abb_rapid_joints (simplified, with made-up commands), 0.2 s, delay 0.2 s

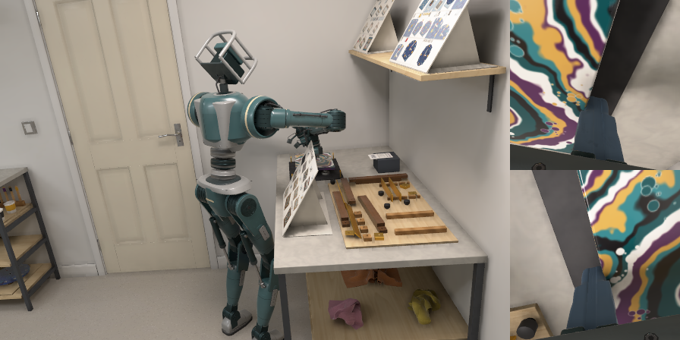R joints 79 37 -104 101 -105 73 -66, 436 -151 58, 3 -3 -100, 72 70 0, 0. L joints 77 12 -101 56 -94 49 1, 619 29 59, 28 -27 -92, 71 71 1, 0. Torso joints 463. Base. Camera -1049 -1475 770, 60 73 -33, 75 -66 -11
T_ROB_R: MoveAbsJ [78.9,36.9,-103.8,101.1,-105.4,72.8,-66.2], v10, fine, tool0;
T_ROB_R: g_MoveTo 0.0;
T_ROB_L: MoveAbsJ [77.3,12.1,-101.2,56.2,-93.8,49.1,1.2], v10, fine, tool0;
T_ROB_L: g_MoveTo 0.0;
Set_torso [463.1];
Set_base [0.0,0.0,0.0];

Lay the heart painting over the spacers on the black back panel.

T_ROB_R: MoveAbsJ [78.9,35.6,-104.7,100.7,-107.2,73.6,-65.3], v30, fine, tool0;
T_ROB_R: g_MoveTo 1.2;
T_ROB_L: MoveAbsJ [76.1,13.3,-101.1,57.6,-94.8,46.1,2.3], v30, fine, tool0;
Set_base [0.2,0.1,0.0];
